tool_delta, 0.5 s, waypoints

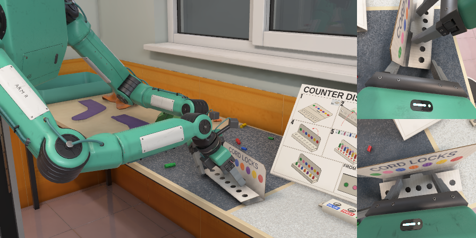R 148 517 1116, 53 82 23, 39 0 -92, 82. L 102 533 1206, 27 76 -59, -92 3 -38, 78. Camera 552, -1 29 96, 100 2 0

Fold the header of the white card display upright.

R500500490500500500500 L500498500502499501495
